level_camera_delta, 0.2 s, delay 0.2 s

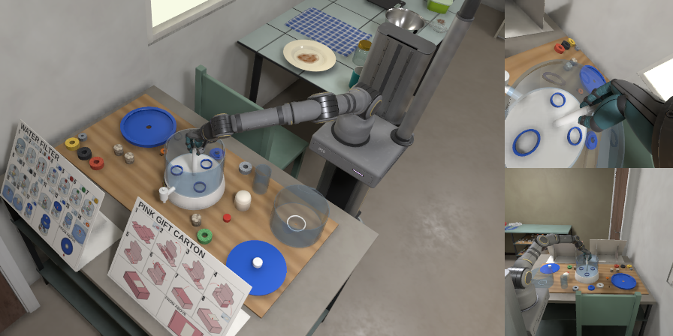R -68 1125 1039, 0 100 0, -72 0 70, 9, tips 9 26 104, 20 48 105, 4 48 105. Base. Camera 1317, 9 75 66, 99 -11 0

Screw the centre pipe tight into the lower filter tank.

R501500500501520500491t507520493i498492497m501489494 B500500500
